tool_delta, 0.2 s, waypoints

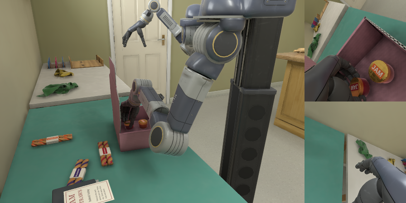R -102 129 1278, 0 100 0, -100 0 4, 96, tips 15 -12 123, 21 106 124, 4 106 125, -13 107 122, -28 104 102. L -110 452 924, -25 97 -7, 27 0 -96, 38, tips 15 -15 124, 21 -68 126, 4 -69 126, -12 -62 121, -28 -64 109. Base. Camera 485, 0 35 94, 100 0 0

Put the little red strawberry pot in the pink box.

R500500500 L501500501500500500485t500494499i500502499m500502499r500499500l500500500 B500500500
